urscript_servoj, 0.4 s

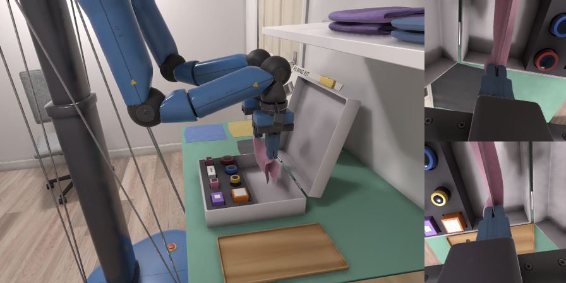R joints 1 3 104 0 -107 -91, 450 -220 153, 0 0 -100, 100 0 0, 2. L joints -38 19 83 0 -102 -52, 451 -74 153, 0 0 -100, -100 0 0, 2. Torso joints 795. Base. Camera 228 -870 517, 8 90 -43, 99 -12 -6
servoj([0.0143, 0.0553, 1.8122, 0.0041, -1.8725, -1.5806]) # right
rq_move(249) # right
servoj([-0.6609, 0.3320, 1.4428, 0.0040, -1.7781, -0.9119]) # left
rq_move(249) # left
set_torso([0.795])
set_base([0.000, 0.000, 0.0000])

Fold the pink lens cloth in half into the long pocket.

servoj([0.0560, 0.1275, 1.6219, -0.0039, -1.7491, -1.6233]) # right
rq_move(252) # right
servoj([-0.6535, 0.4332, 1.1819, 0.0023, -1.6158, -0.9199]) # left
rq_move(252) # left
set_base([0.000, 0.000, 0.0001])
